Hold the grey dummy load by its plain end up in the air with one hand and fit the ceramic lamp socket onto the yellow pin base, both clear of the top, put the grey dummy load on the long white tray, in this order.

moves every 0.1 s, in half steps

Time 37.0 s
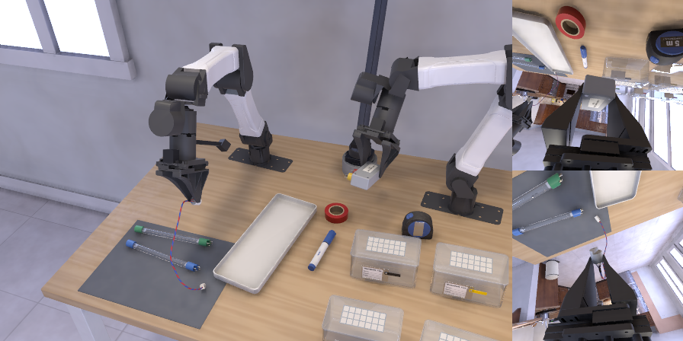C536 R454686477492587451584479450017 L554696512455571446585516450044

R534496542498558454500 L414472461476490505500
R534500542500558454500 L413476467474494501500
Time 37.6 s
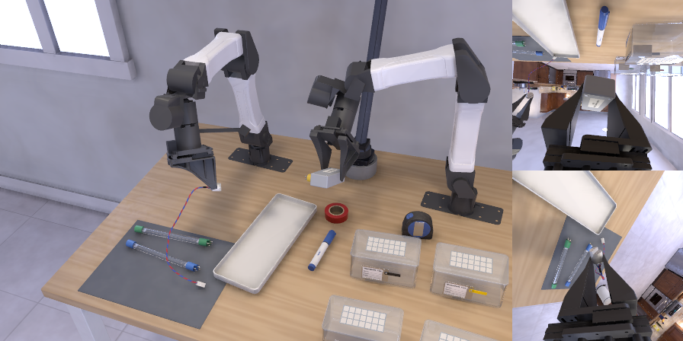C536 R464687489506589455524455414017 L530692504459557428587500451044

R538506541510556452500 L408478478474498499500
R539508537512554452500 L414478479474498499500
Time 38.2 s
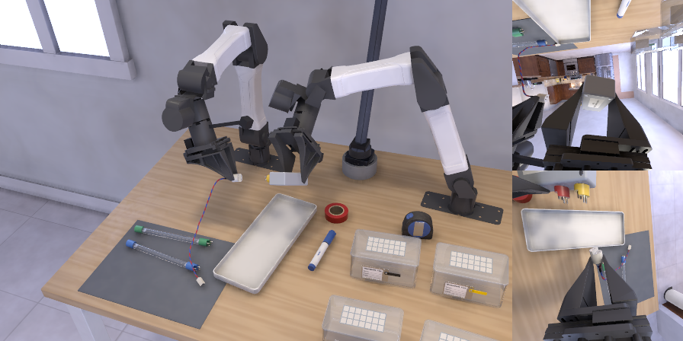C536 R476689498525587458459470414017 L509690499461543418586485451044

R535490489505522475500 L462482489486498502500
R525490489502510486500 L477484491
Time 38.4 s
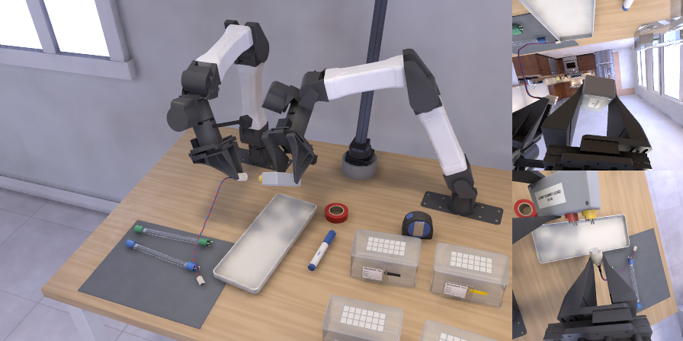C536 R479688498528586457451475417017 L506690499461541417586483452044

hold
hold
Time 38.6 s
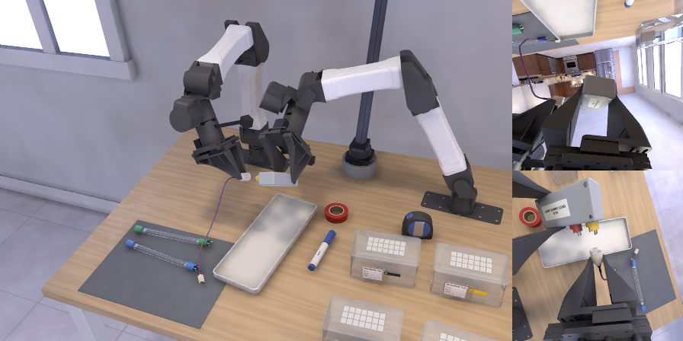C536 R481688497530585457447478418017 L504690499461540417586482452044

hold
hold
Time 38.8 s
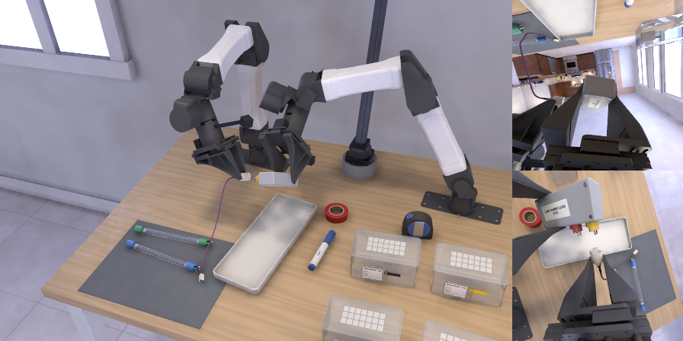C536 R481688497530585457447478418017 L504689499461540417586482451044

hold
hold
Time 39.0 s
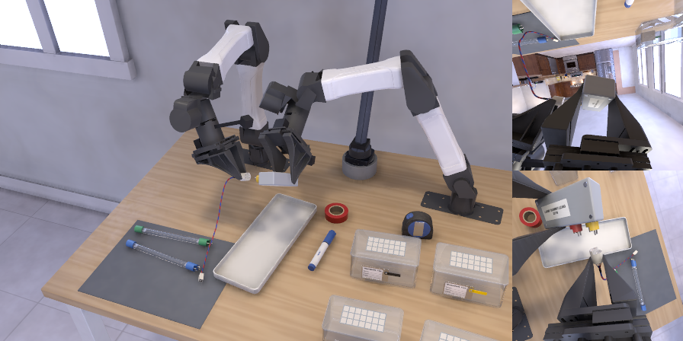C536 R481688497530585457447478418017 L504689499461540417586482451044

hold
hold
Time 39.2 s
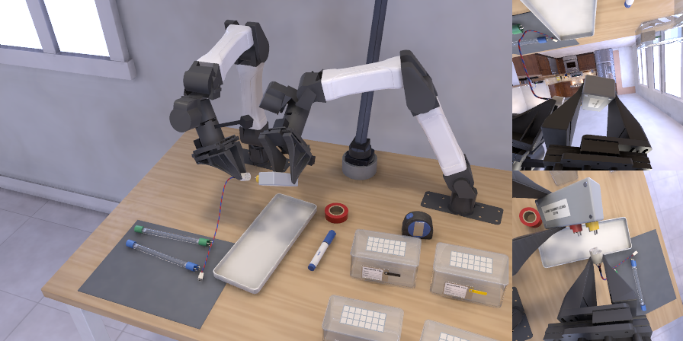C536 R481688497530585457447478418017 L504689499461540417586482451044

hold
hold
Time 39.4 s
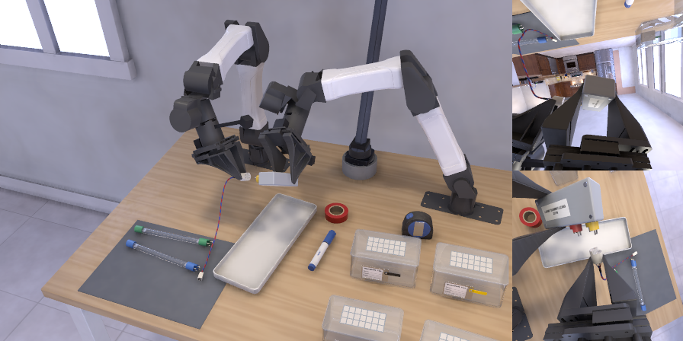C536 R481688497530585457447478418017 L504689499461540417586482451044

hold
hold
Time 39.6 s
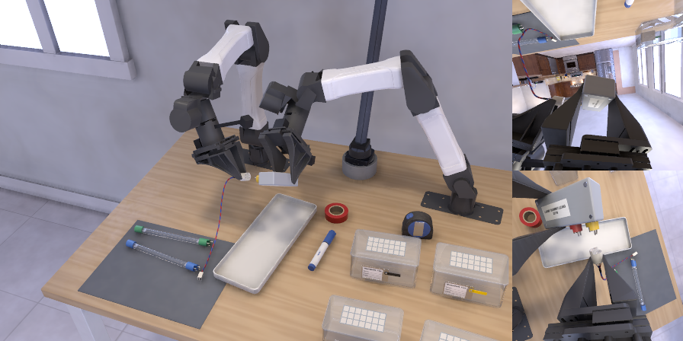C536 R481688497530585457447478418017 L504689499461540417586482451044

hold
hold
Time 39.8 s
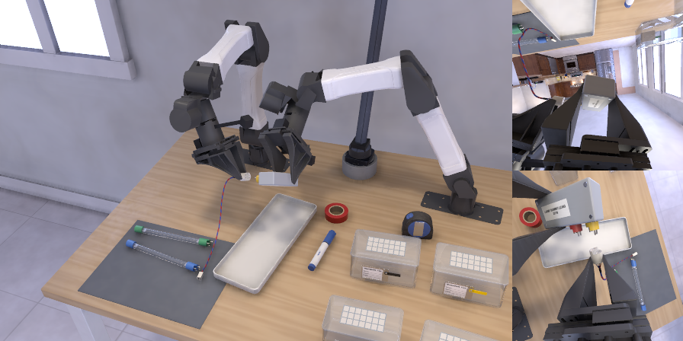C536 R481688497530585457447478418017 L504689499461540417586482451044

hold
hold
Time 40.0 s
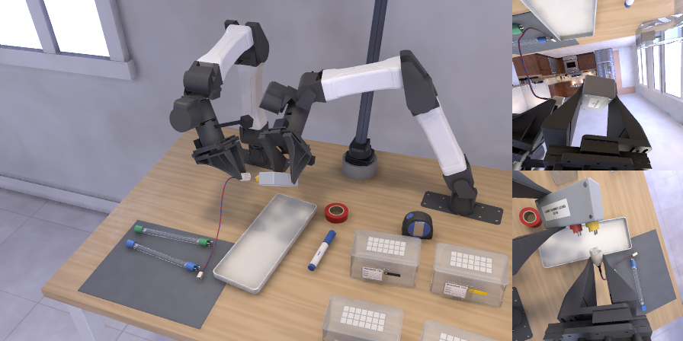C536 R481688497530585457447478418017 L504689499461540417586482451044

hold
R509498491502504500500
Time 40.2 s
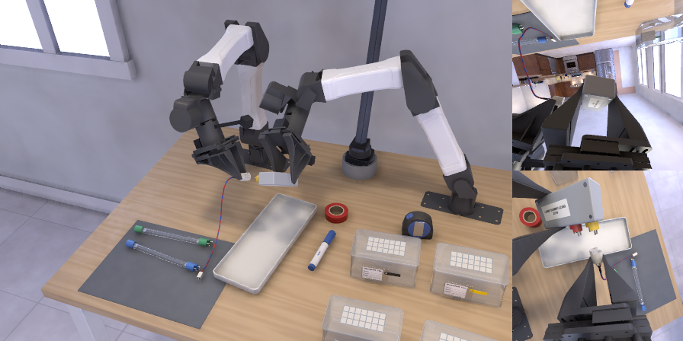C536 R481688497530585457447478418017 L504689499461540417586482451044

R516500484504508499500
R520498481504508499500
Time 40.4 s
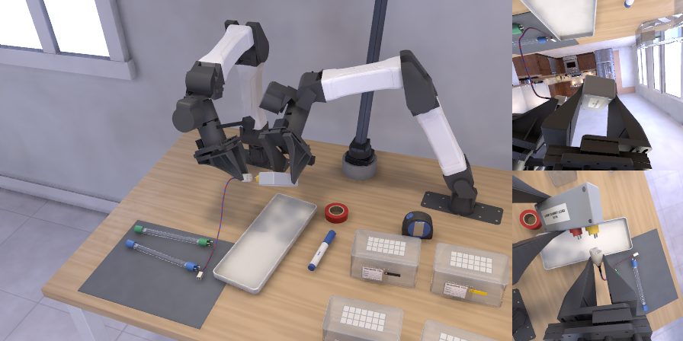C536 R482688496529586458445479419017 L504689499461540417586482452044

R516496484
R511496488500502500500
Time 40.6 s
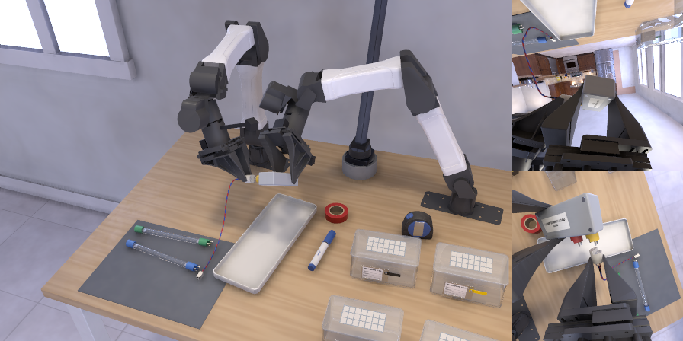C536 R484687494529586459444480420017 L504689499461540417586482452044

hold
hold
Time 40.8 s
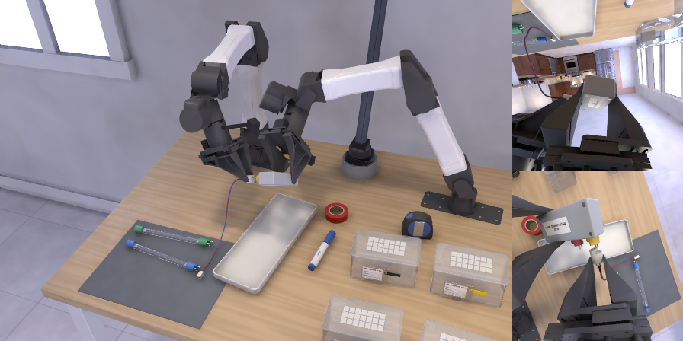C536 R485687494529586458443480420017 L504689499461540417586482452044

hold
hold
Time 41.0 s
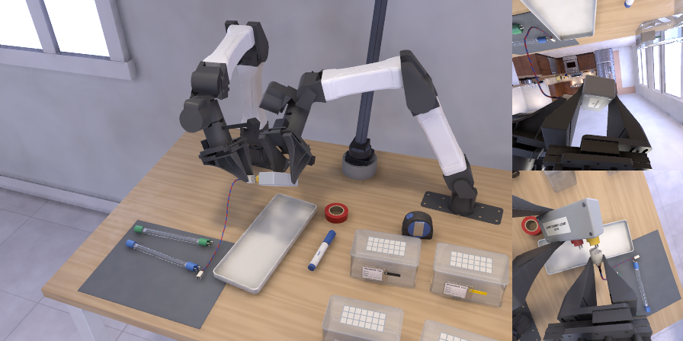C536 R485687494529586458443480420017 L504689499461540417586482452044

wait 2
R501498496500500498500
R505496495501500496500
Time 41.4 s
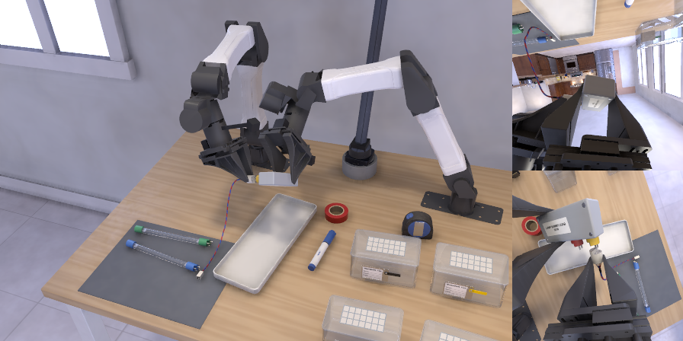C536 R485687494529586459443481420017 L504689499461540417586482452044

R507496495
R503496494
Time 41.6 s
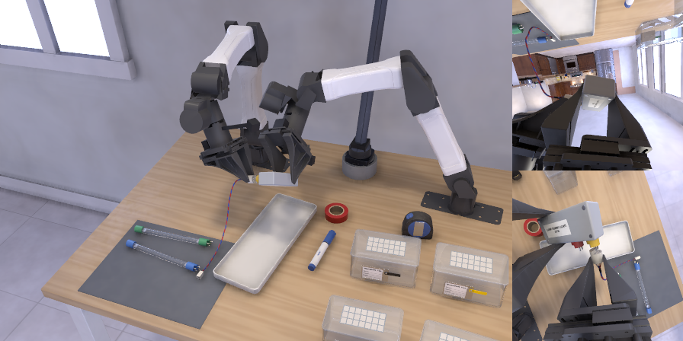C536 R485687494530586459443482420017 L504689499461540417586482452044

R503496494
R505496495
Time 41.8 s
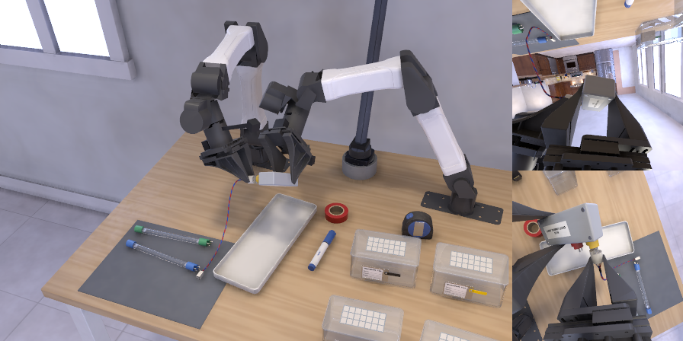C536 R485687493530586459443482420017 L504689499461540417586482452044

R507496495
R507496493
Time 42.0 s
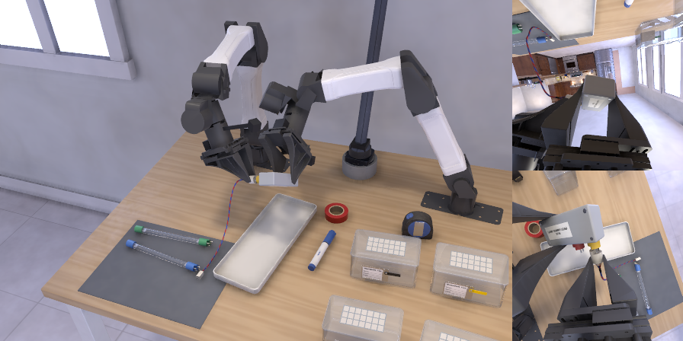C536 R486687493530586460443482420017 L504689499461540417586482452044

hold
hold
L495486495
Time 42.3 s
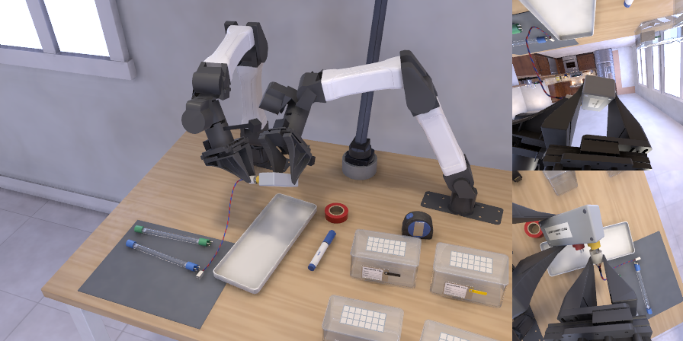C536 R486687493530586460443482420017 L504690499461540417585482451044

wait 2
R509492493496498499500 L490488503499500506500
R515488490493496495500 L485492510503502508500
R522478485489492493500 L478500519507506509500
R532468482484490488500 L470508532514510512500
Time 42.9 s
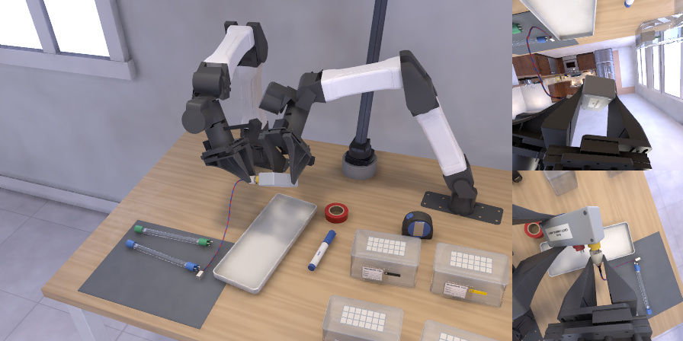C536 R487687493530586459443482420017 L503689499460540417585483451044

R545454478478486483500 L459518552522516513500
R559440474471480478500 L447528574528522514500
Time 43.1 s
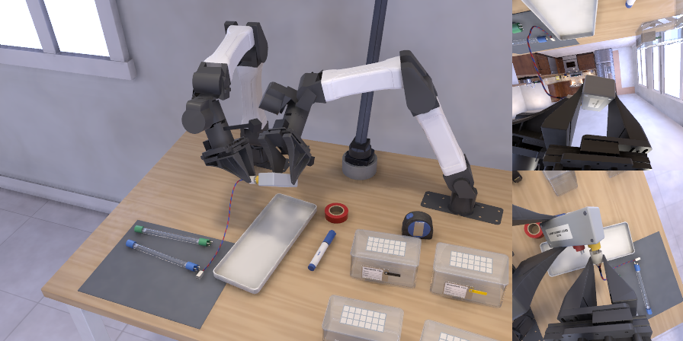C536 R487687493531586459443482420017 L503690500460540418585484450044

R573424470466476472500 L436534595537528517500
R588408466461470465500 L423542617545534518500
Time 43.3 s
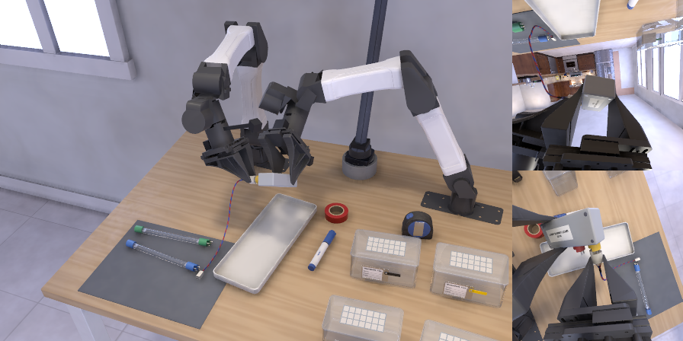C536 R487686492531586459444482419017 L502690500459540418585485450044

R600394464458464457500 L414550639551542519500
R614382463457460449500 L405556662555548519500
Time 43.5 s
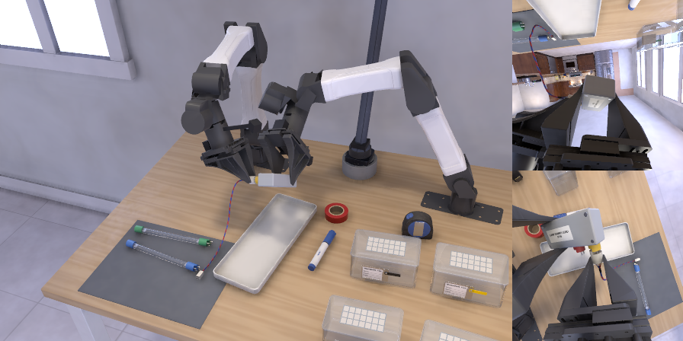C536 R487686492532586460444483419017 L502690501458541419585487449044

R624370465447458449500 L399560679561554520500
R632356464435456448500 L393562694565558521500
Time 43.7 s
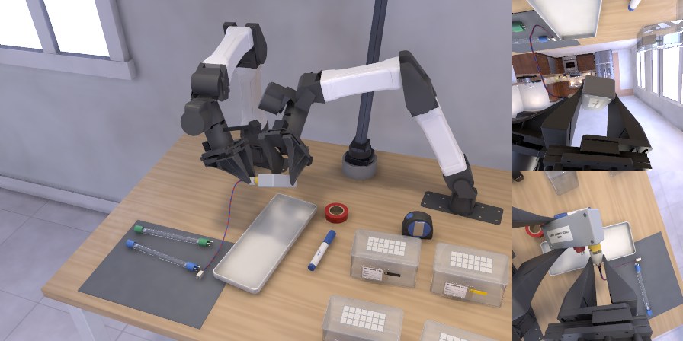C536 R487686492532586460444483419017 L501690501458541419585488449044

R641346467427454449500 L388564705570562523500
R647338468423450450500 L387566713570564523500
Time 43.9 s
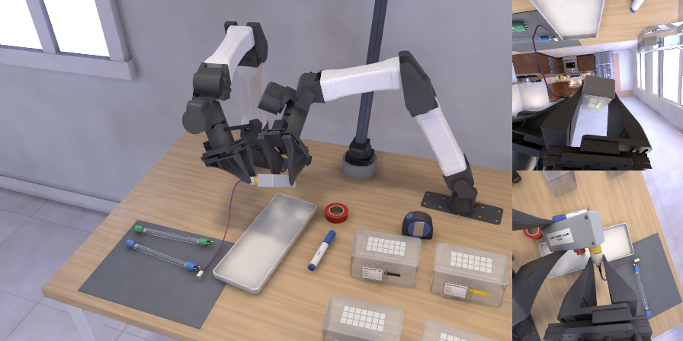C536 R488686492532585457444480420018 L501690501457542420585489449044

R651332470428446445500 L385568723572568523500
R655326469433440438500 L380570734576572524500
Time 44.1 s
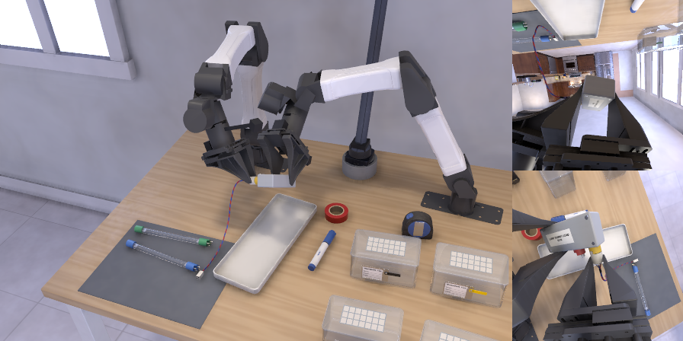C536 R488686492532584456443480420017 L501690502457542420585489449044

R660320471435438434500 L378570746580574524500
R663314470432436432500 L375572755582578525500
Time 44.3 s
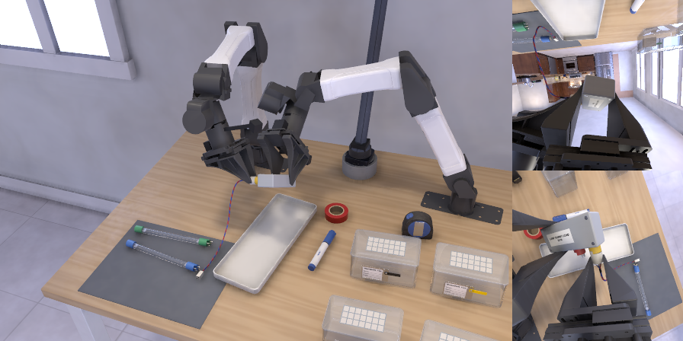C536 R488686492533585459444482419017 L501690502457542420585490449044

R663312470426438433500 L373572755
R661316470425440435500 L376572749578576526500
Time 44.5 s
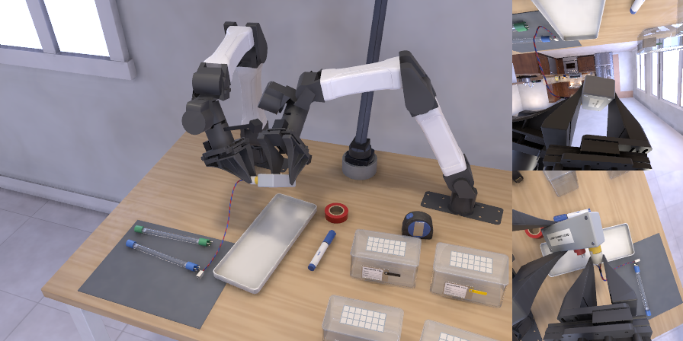C536 R488686492533585459445482418017 L501690502457542420585490449044

R647334468430448443500 L388566721570568523500
R629356467439456448500 L402558687559558518500
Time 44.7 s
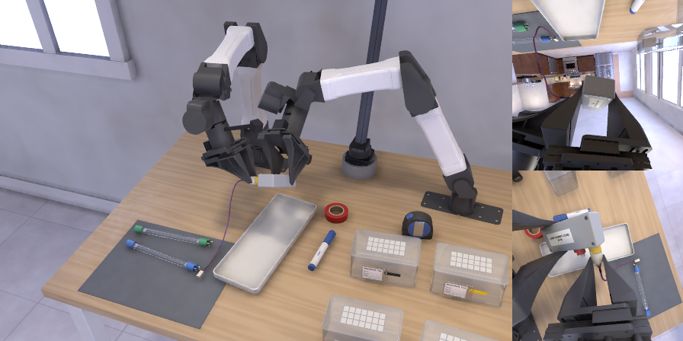C536 R488686492532586459444482419017 L501690501458542420585489449044

R611378467447464455500 L416550655549548516500
R593398469455470464500 L430542622538538513500
R573418474464476471500 L446532592528528510500
R554440481473484479500 L462520562517520508500
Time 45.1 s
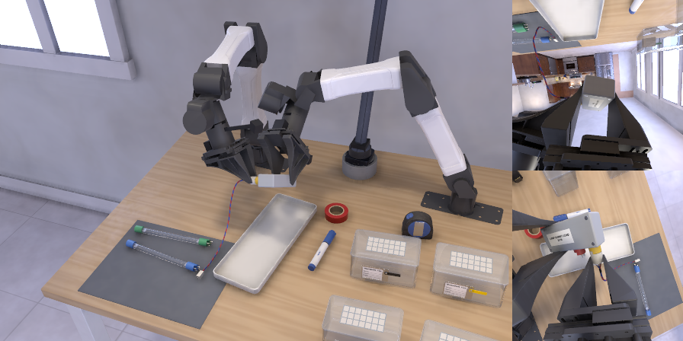C536 R488686492531586460444482419017 L502690501459542419586488450044

R535460487482490486500 L478504531504510503500
R516482496491498493500 L496490503496502501500
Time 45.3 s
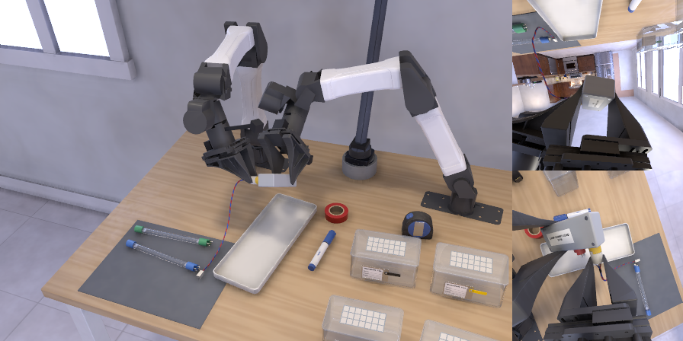C536 R487687492531586460444482419017 L502690501459542419586486450044

R495500505500504502500 L513474476486494498500
R482514513507506507500 L524464456479490497500
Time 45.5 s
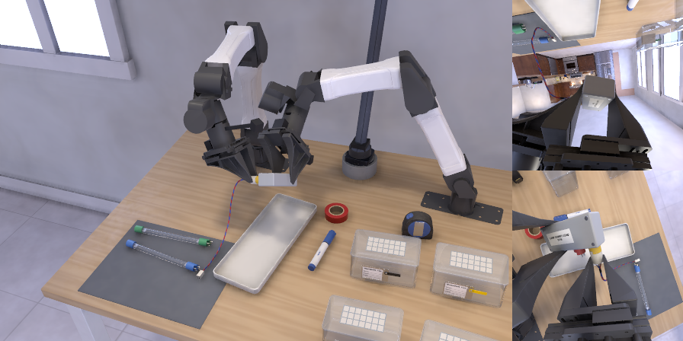C536 R487687492530586460443482420017 L503690500461541417586483451044

R489506508504504503500 L514470470484492500500
R506496501498498498500 L500478488493498505500
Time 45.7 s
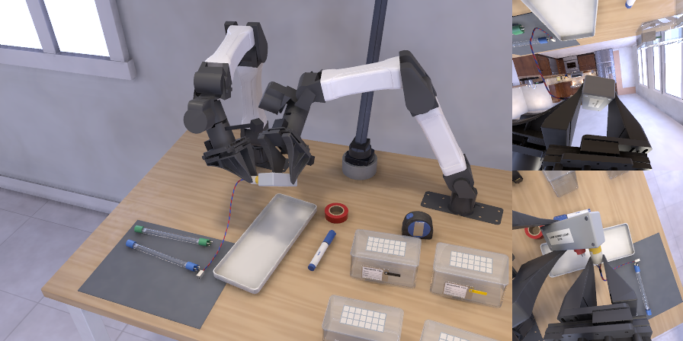C536 R486687492529587460443482420017 L504690499462540417586482452044

R506494501 L497478492495498507500
hold
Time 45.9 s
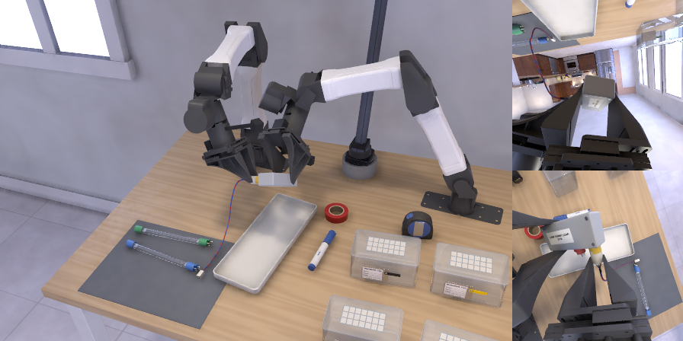C536 R487686492530586459443482420017 L504690499461540417585482451044

R502496502 L499480490
hold
R502496502500500500512
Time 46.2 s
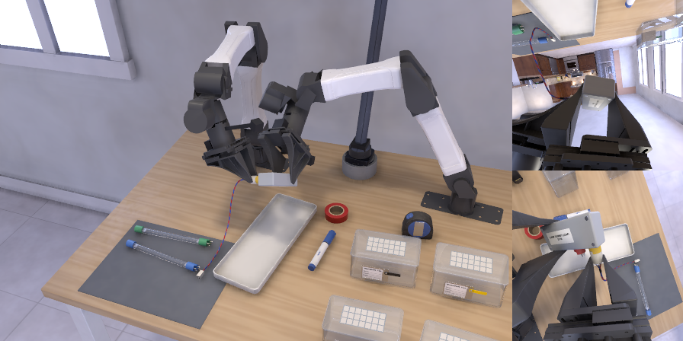C536 R487686492530586459443482420017 L504690499461540417585482451044

hold
hold
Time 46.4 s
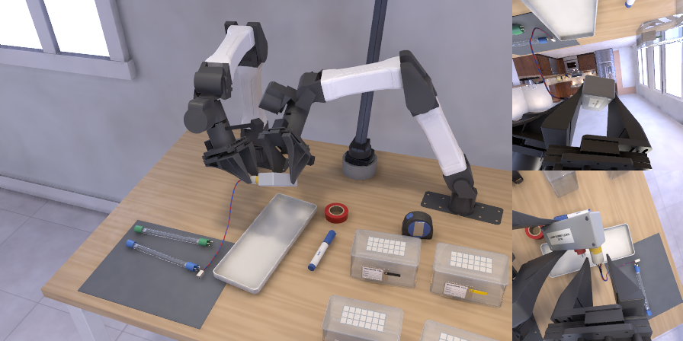C536 R487687492530586459443482420029 L504690499461540417585482451044

hold
R498494502
R486480514
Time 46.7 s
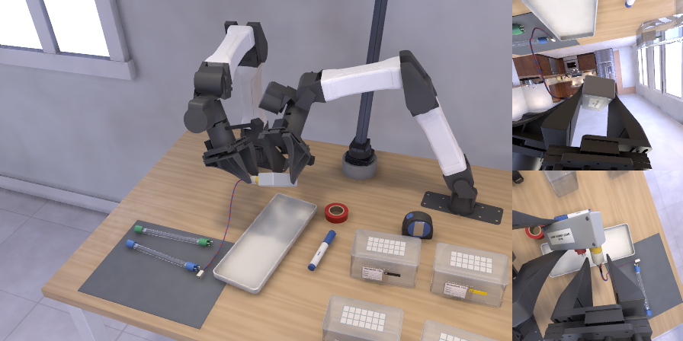C536 R487686493530586459443482420029 L504690499461540417585482451044

R471464526498502500500
R441460538496510501500
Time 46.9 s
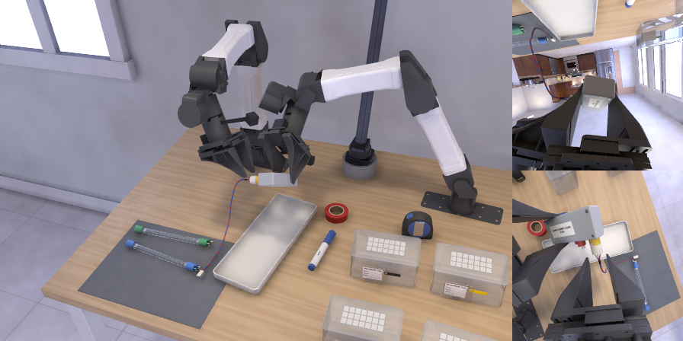C536 R483683495529586459442482421029 L504690499461540417585482451044

R419466543496520501515 L499482492497496506500
R407474545496528503500 L495490493505496505500
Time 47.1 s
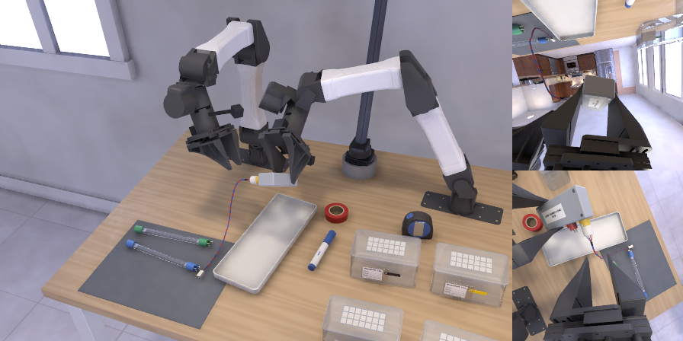C536 R474680500525586456436481426042 L504690499461540417585482451044

R407476541496532503500 L492502497515494504500
R412478534494532503500 L490514501523494503500
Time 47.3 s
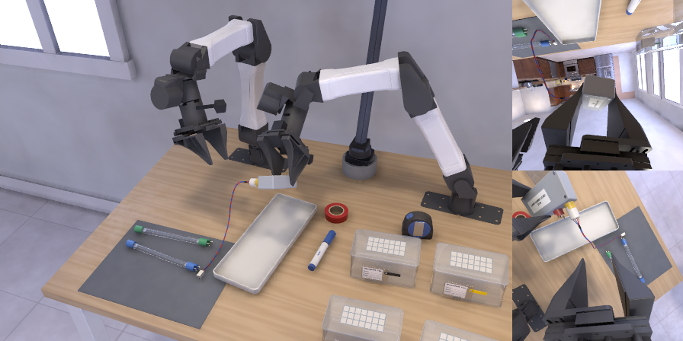C536 R464678503519586452428479434044 L503691499462546420586485451044

R419480529494530503500 L490526503529492502500
R432484523496524503500 L490534503533492502500
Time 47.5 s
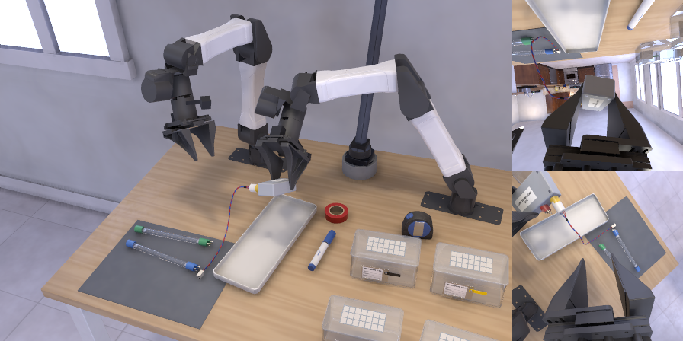C536 R457677506513585449422478442044 L502695500464555425587490451044

R448488517496518501500 L488540504533490502500
R469492510498512500500 L489544506532488500500
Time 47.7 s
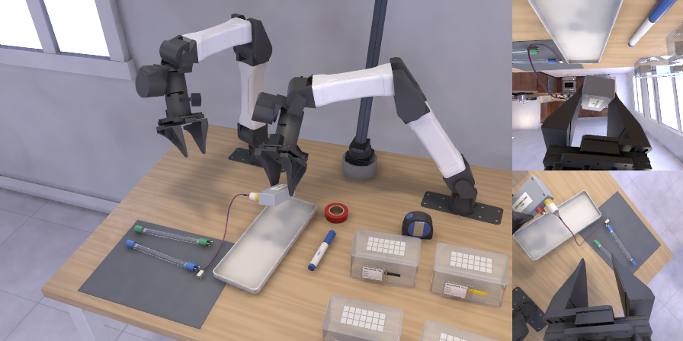C536 R452676507510585448419477447044 L501701501466564431588495452044

L487546506532486500500
L488550504532486500500
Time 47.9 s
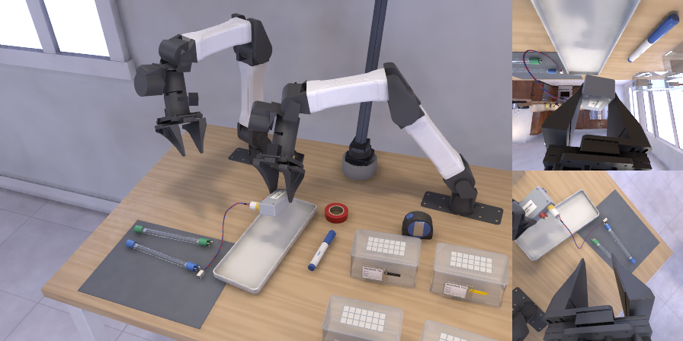C536 R451676508509585448418477448044 L500707502470573438590500456044

L490550501530486500500
L492546501528486498500
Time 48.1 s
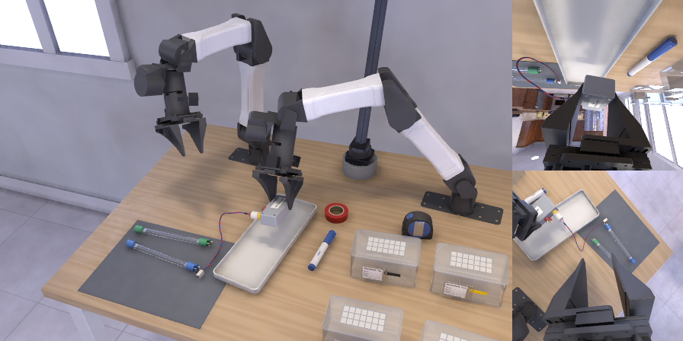C536 R451676508509585448418477448044 L499713503473579446591504460044

L494538501524488499500
L496530499518490500500
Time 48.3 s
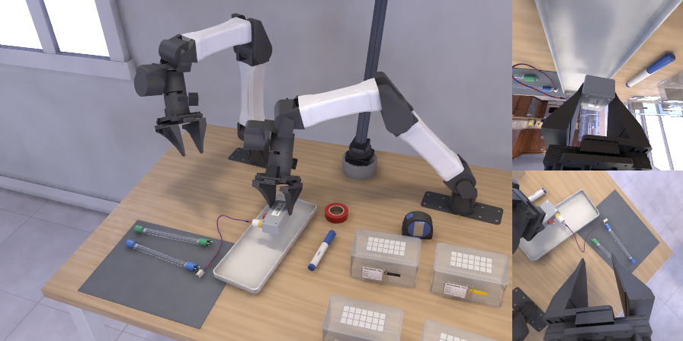C536 R451676508509585448418477448044 L499717503476584452593506463044

L496520499512492500500
L496510499506494501500
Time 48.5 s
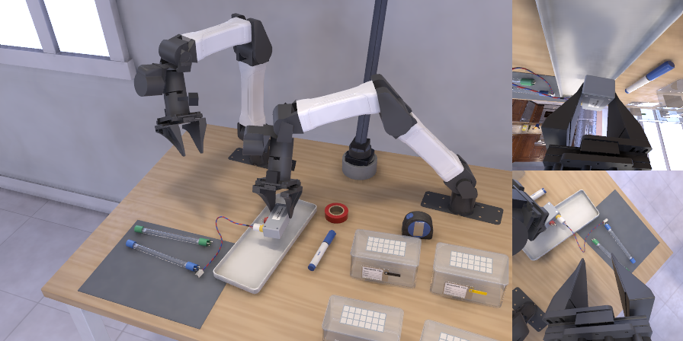C536 R451676508509585448418477448044 L499720503477586455594507466044

hold
hold
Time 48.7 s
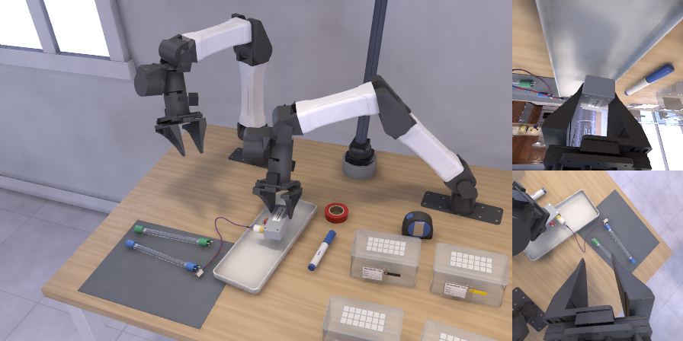C536 R451676508509585448418477448044 L499720504478587455594507466044

L495492495
hold
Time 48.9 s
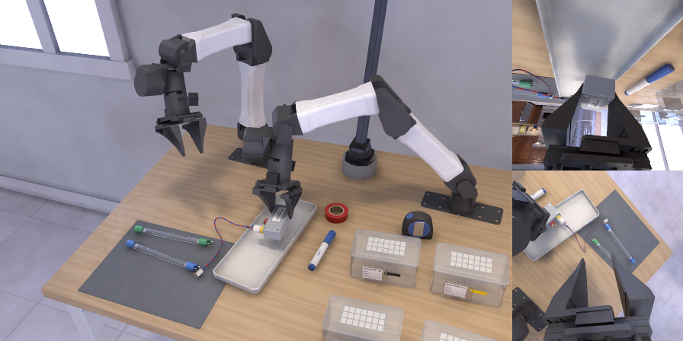C536 R451676508509585448418477448044 L499720503478587455594507466044

hold
hold
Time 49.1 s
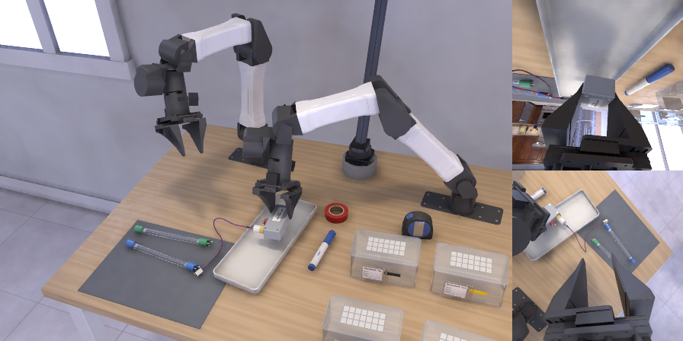C536 R451676508509585448418477448044 L499720503478586455594507466044

hold
hold
